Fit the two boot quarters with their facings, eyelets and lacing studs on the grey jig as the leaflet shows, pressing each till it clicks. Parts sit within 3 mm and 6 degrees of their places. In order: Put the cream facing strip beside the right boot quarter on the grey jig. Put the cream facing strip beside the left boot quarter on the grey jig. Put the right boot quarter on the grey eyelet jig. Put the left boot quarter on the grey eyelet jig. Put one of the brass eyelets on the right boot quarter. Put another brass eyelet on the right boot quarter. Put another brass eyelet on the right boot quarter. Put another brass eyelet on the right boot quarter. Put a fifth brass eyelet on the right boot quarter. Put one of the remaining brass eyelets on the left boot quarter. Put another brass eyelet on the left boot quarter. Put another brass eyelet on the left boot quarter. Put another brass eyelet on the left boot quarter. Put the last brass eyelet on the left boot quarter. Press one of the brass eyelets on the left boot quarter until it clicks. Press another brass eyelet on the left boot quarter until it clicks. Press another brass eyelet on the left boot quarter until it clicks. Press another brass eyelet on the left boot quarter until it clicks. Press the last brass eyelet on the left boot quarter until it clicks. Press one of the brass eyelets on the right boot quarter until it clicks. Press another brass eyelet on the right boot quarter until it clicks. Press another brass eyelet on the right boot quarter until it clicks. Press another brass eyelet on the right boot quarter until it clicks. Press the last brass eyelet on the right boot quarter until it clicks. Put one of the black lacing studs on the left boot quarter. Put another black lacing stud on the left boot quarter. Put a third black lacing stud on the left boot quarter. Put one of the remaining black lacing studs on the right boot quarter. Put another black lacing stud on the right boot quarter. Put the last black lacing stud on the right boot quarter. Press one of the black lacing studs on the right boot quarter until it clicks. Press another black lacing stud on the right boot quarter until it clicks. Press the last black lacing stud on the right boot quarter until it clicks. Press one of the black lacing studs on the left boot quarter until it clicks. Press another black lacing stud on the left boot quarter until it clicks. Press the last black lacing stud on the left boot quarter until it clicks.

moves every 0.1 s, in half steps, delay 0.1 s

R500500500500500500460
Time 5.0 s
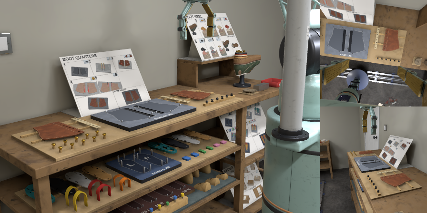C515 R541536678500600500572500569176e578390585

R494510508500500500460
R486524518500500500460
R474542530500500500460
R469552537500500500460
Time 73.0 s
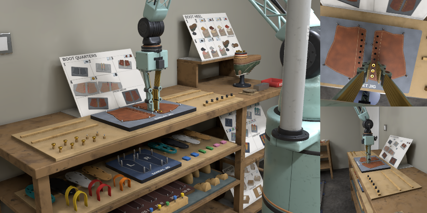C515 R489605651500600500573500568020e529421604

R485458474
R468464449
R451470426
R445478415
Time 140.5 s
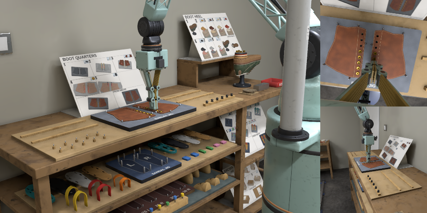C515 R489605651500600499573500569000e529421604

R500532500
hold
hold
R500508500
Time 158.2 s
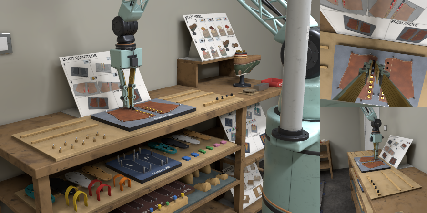C515 R460604659500600500573500569011e516431604

hold
R500500500
hold
hold
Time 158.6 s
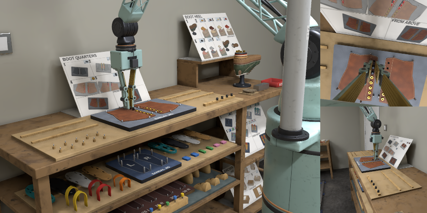C515 R460605659500600500573500569011e516431604

R500500500500500500510
R500500500500500500509
hold
hold
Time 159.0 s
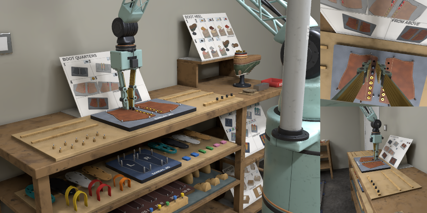C515 R460605659500600500573500569020e516431604

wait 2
R500482500500500500505
R505466502
R531456509
R557462520
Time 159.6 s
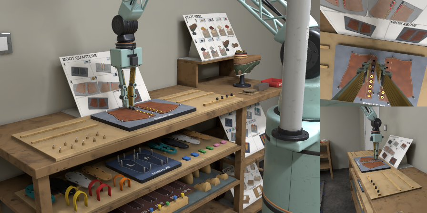C515 R461601659500600500573500569024e517429603

R581468529
R597478533
R604486537
R605490535
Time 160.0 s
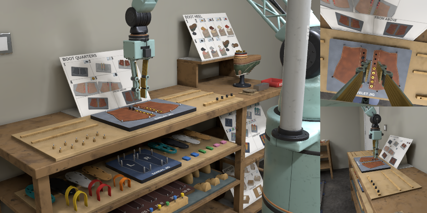C515 R477594665499600500573501569025e529422605

R605492535
R604494537
R604498537
R602500536
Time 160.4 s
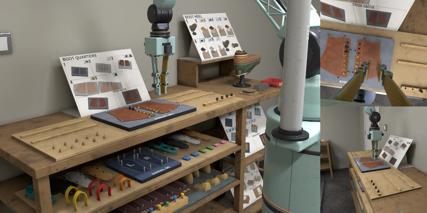C515 R500593672498600500573501569025e543417610

R603500534
R604502537
R604504537
R605506535
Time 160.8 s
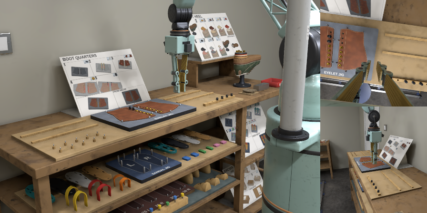C515 R523593680498600499573502569025e556415615

R603508534
R604512537
R602516536
R600520535
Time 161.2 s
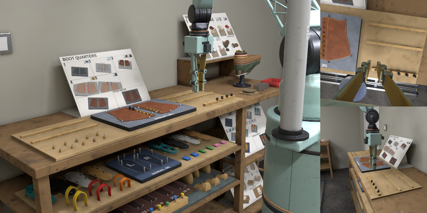C515 R545594688498600499573502569025e569416621

R589528532
R572536525
R542540514
R515540506
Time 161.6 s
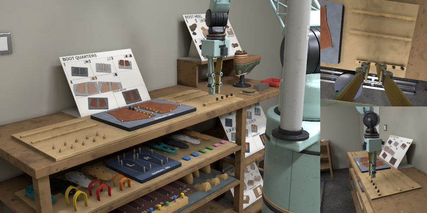C515 R565600695498600499573502569025e581420628

R502532501
R498520499
R498508499
hold
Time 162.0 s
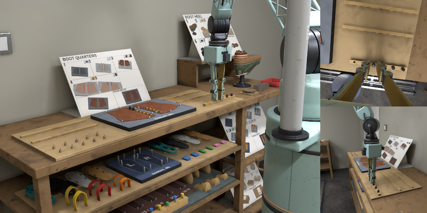C515 R567607695499600499573501569025e580424632

hold
R500500500500500500482
hold
hold
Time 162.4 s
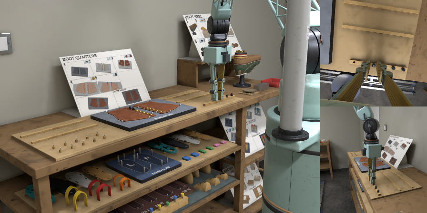C515 R567607695500600500573500569025e580424632

hold
hold
hold
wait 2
R500478500500500500504
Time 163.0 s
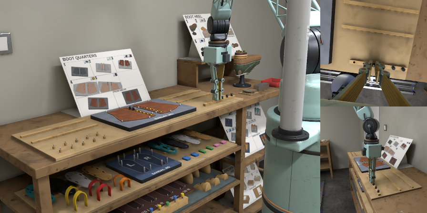C515 R567607695500600500573500569011e580424633

R496458498
R474446491
R445452485
R419462476
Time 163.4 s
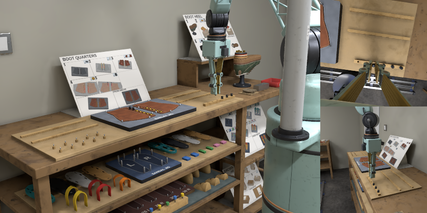C515 R563599694499600500573500568011e580419628

R402472470
R394482469500500500500
R394484467
R394490467
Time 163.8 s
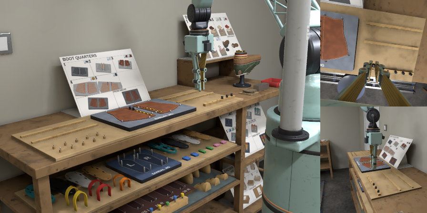C515 R542592688502600501573498569011e568415620

R394494467
R394496467
R394498467
R394500467
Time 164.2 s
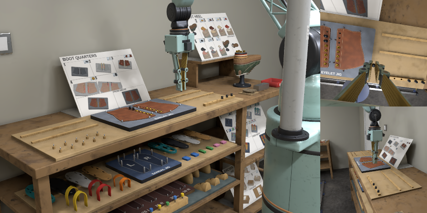C515 R519591681502600501573498568011e554415614

R394502467
R394502467
R394502467
R394506467
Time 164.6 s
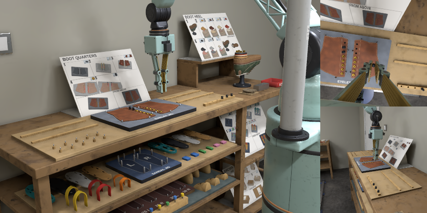C515 R496591673502600500573498568011e541418609

R394510467
R394514469
R398516469
R410522472
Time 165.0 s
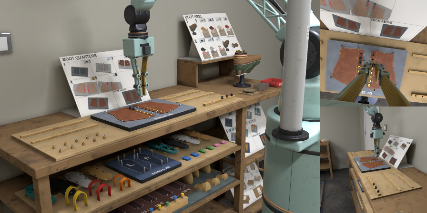C515 R472593666502600500573498568011e527423605

R423528477
R449536487
R476538494
R496530500
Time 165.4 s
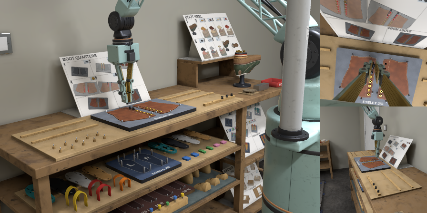C515 R458600661502600500573499569011e516430603

R502518501
hold
hold
hold
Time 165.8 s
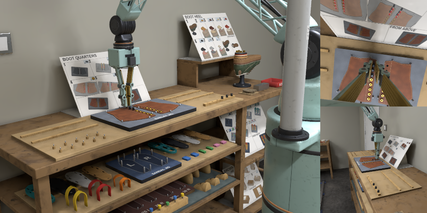C515 R458603661500600500573500569011e515432605

R500506500
R499512502
R499512502
R500508500
hold
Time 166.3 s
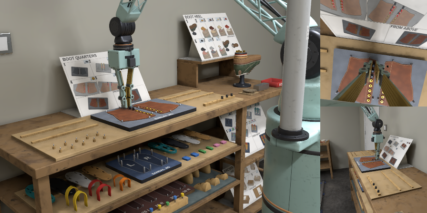C515 R458605662500600500573500569011e514433605

hold
hold
R500500500500500500510
R500502500500500500509
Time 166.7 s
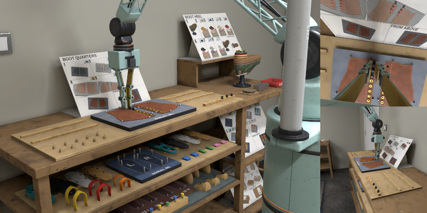C515 R458605661500600500573500569011e514433605

hold
R500500500
hold
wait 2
R500482500500500500505
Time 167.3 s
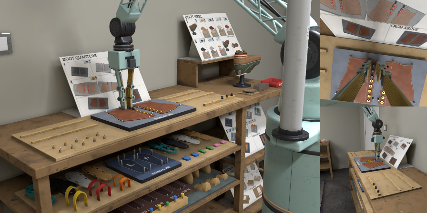C515 R458605661500600500573500569020e514433605

R505466502
R529454508
R557458518
R584466528
